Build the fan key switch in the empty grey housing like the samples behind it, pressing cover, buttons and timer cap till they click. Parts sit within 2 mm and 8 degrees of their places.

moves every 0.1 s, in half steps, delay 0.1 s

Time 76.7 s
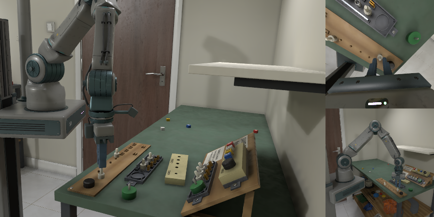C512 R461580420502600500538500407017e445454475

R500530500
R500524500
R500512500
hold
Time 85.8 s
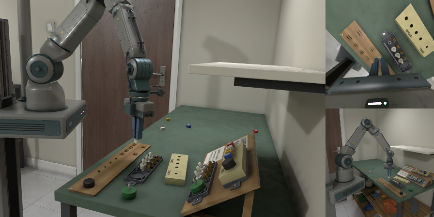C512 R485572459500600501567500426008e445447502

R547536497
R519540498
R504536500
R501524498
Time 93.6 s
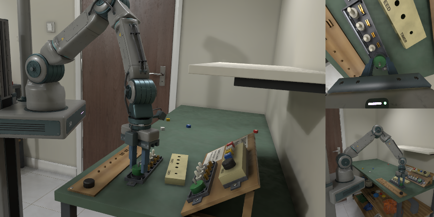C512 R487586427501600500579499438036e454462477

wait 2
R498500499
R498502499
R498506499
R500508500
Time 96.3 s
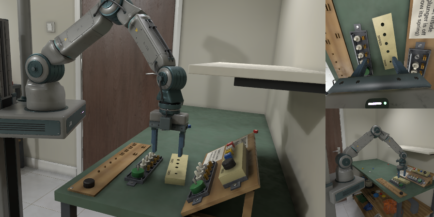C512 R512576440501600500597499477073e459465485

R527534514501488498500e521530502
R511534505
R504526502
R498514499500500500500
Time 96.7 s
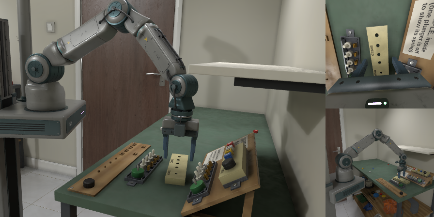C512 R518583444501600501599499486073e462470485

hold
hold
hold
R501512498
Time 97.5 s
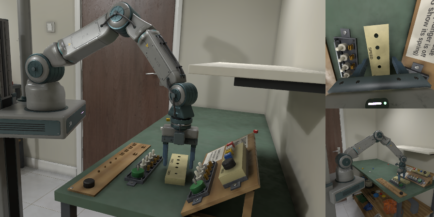C512 R518588443501600501599499486073e464473484

R500506500
hold
hold
R500500500500500500475
hold
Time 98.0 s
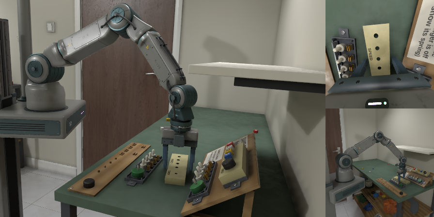C512 R518590443501600501599499486073e464474484

hold
hold
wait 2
R500492500
R500478500
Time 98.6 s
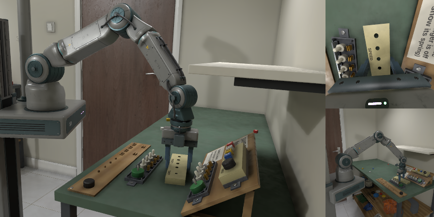C512 R518590443501600501599499486058e464474484

R500460500
R498442499
R493436501500502500500
R480446499500504500500
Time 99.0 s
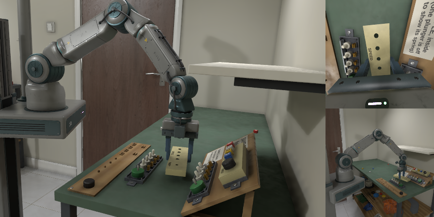C512 R517581443501600501599499486058e462469485

R454464499500508500500
R421478496500514500500e463450510
R401490496500518500500
R400504498500518500500
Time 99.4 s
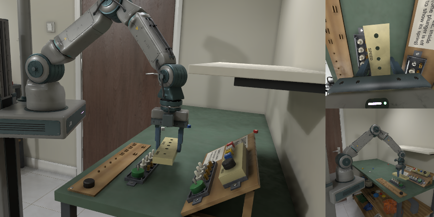C512 R506574442502600501598499479058e455460487

R420518497501514503500
R449532499501510503500
R476536499
R491534500
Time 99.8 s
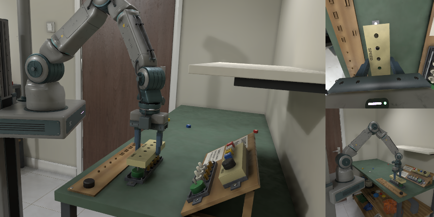C512 R492578442501600501595499470058e450455486

R498524499
hold
hold
hold
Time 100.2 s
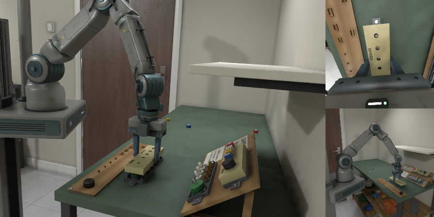C512 R492582442501600501595500470058e452457484

hold
R500504500
R500508500
R500512500
R500514500
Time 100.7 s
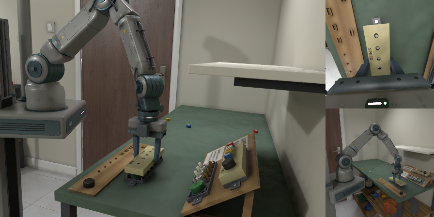C512 R492583442501600501595500470058e452458484

R500518500
R500520500
hold
R500504500
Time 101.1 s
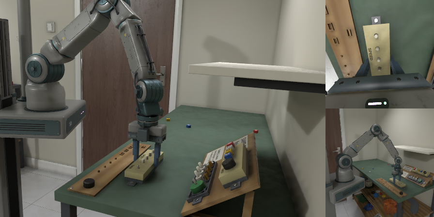C512 R492587442501600501595500470058e454460483

R500504500498500499500
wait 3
R500508500
R500512500
R500516500e508510502
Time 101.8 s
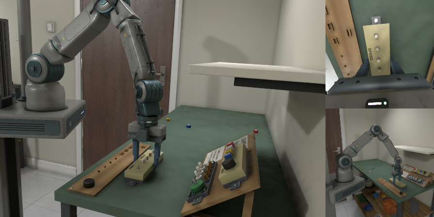C512 R492587442501600501595499470058e454460482

R500520500e511512501
R500522500
R500520500
R500512500
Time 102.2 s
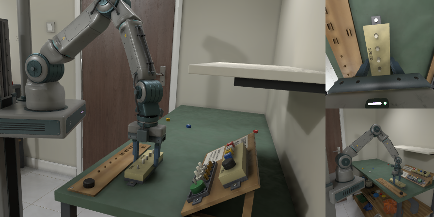C512 R492587442501600500595499470058e454460483

R500504500
R500500500
R500496500
hold
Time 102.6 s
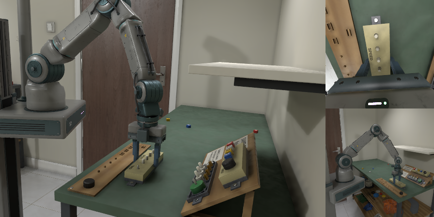C512 R492587442501600500595499470058e454460483

hold
R500500500
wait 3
R500500500500500500510
R500500500500500500507
hold
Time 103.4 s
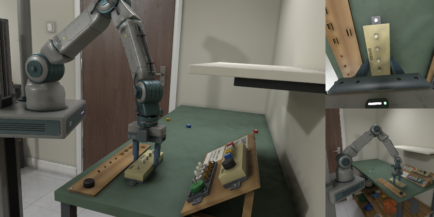C512 R492587442501600501595499470068e454460483

hold
R500494500
R500478500
R499462502
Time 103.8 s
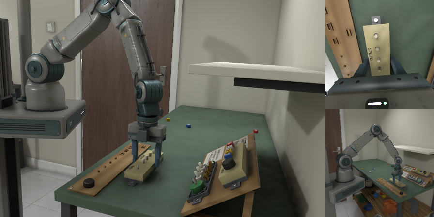C512 R492586442501600500595499470065e453459483

R499456506500504500500
R502462519500510500500
R506472546500522500500
R510482577500536500500
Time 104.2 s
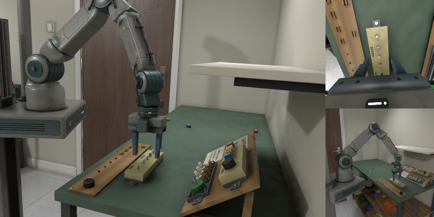C512 R492579443501600500594499467065e451455486

R513486601500550500500
R516490614500560500500e499490594
R515492616500568500500e498494600
R514496617500574500500e498500600
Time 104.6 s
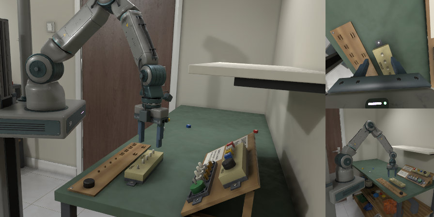C512 R494576464501600500575499434065e449451506

R515498616502578501500e493502597
R513498615502582501500e491508597
R514498613500584500500e487512596
R514498613500584500500e484514597
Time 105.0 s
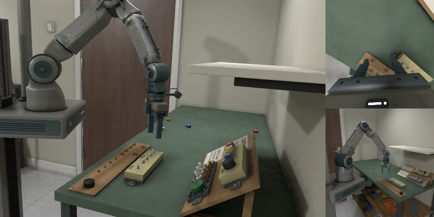C512 R497575485501600500537500407065e448452521

R514502613500584500500e480520596
R516502614502584501500e477524594
R516502614500584500500e475528593
R516502614501582498500e472530589
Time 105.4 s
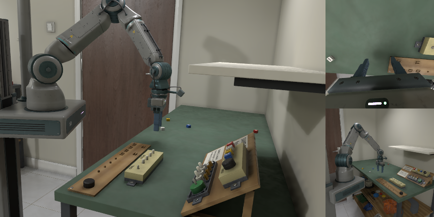C512 R499575511500600501473501404065e443457545

R513504615501578498500e470534586
R513506615502576501500
R515508616502572501500
R515510611500564500500
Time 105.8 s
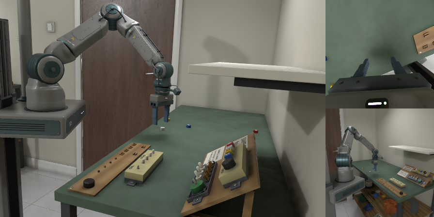C512 R502576535500600501427500432065e436464562

R512512600500552500500
R508514581501540498500
R508520551501526498500e491532531
R504526527500514500500
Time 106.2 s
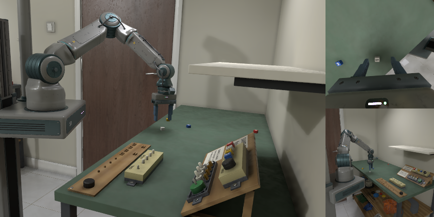C512 R503578552500600501409500458065e433470570

R502530510500506500500
R501526503
hold
R500504500
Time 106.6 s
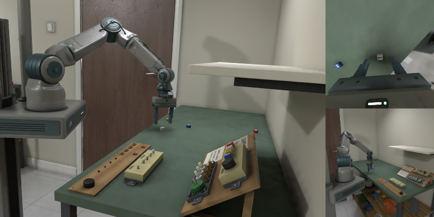C512 R504584556500600501407500464065e433475573

hold
hold
R501514498500500500466
R499526497
R499532497
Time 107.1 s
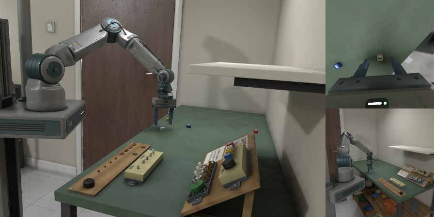C512 R504585556500600501407500464054e434475573

R500524500
R500514500
hold
hold
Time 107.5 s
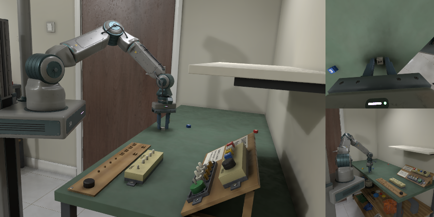C512 R504590556500600501407500464031e436478573

hold
R500500500500500500478
hold
hold
hold
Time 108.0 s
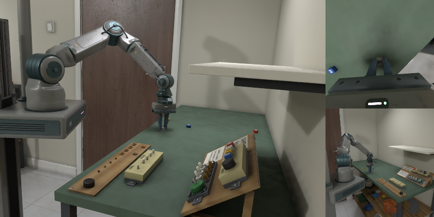C512 R504590556500600501407500464018e436478573

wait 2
R501492498
R501478498
R500460500
R500446500
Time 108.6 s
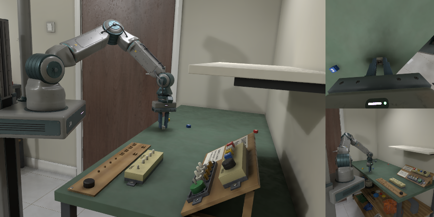C512 R504586556500600501407500464018e435476572

R499446488500492500500e484470492
R496456469500482500500e493470483
R493470440500468500500e505464469
R491476412500452500500e519456449
